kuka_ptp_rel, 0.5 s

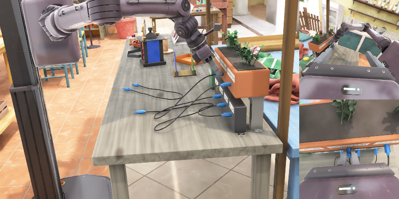R joints 116 59 -120 94 -59 -11 -45, 624 -368 963, 52 -11 -85, -21 -98 0, 13. L joints 69 62 -39 110 -49 49 -91, 449 78 1235, -6 -98 -19, -98 2 18, 110. Torso joints 680. Base. Camera 150 -1510 1342, 17 92 -36, 97 -21 -8

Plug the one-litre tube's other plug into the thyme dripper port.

R: PTP_REL {A1 -0.06, A2 0.11, A3 -0.08, A4 -0.04, A5 0.11, A6 -0.03, A7 -0.09}
R: GRIP(33.9)
